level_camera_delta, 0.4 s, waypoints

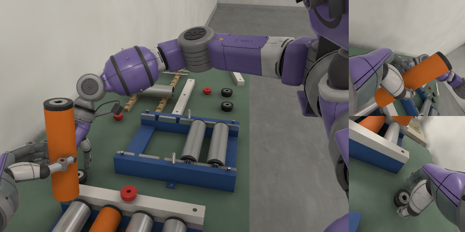R -248 514 577, -1 100 -1, -50 -1 -86, 54, tips 15 12 125, 23 82 126, 6 81 125, -10 40 66. L -205 331 422, 67 15 72, 74 -8 -67, 42, tips 14 -18 124, 22 -74 125, 3 -75 125, -13 -75 122. Base. Camera 1345, 0 51 86, 100 -1 0

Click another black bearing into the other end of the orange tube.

R501504500500500500498t500501500i500498500m500499500r500501500 L500500500500500500485t502476495i500512497m501506499r500504499 B500500500
